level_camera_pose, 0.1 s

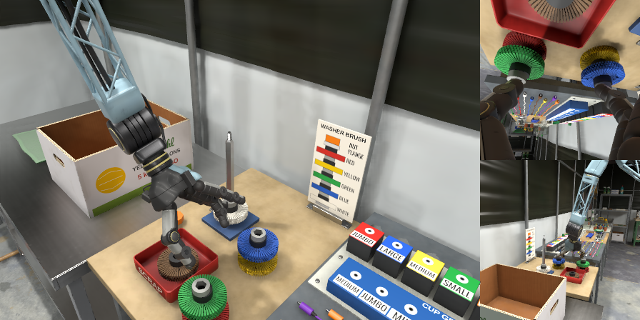R -72 531 556, 52 81 -29, 49 0 87, 111, tips 0 -69 176, 30 124 158, 0 66 178, -30 123 158. Camera 664, 0 51 86, 100 0 0
R482633389552581471549500587111t500500500i500500500m500500500r500500500

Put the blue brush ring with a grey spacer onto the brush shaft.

R493635400552581473548499588111i500502499r500501499
